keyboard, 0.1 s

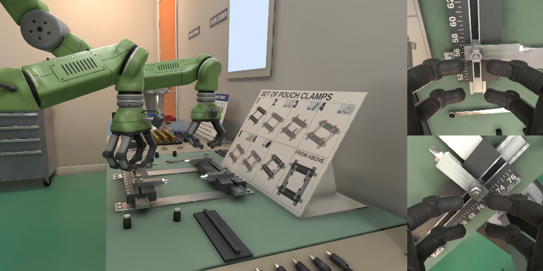R -167 196 625, 0 100 0, -45 0 -89, 21, tips 18 -18 130, 18 19 130, -18 19 130, -18 -19 130. L 8 196 859, 0 100 -1, -97 0 -26, 21, tips 18 18 131, 18 -19 130, -18 -18 130, -18 19 130. Base. Camera 273, 0 18 98, 100 -1 0

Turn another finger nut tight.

R> a1 f3 s2 q4 L> a2 f3 s1 q5 x1
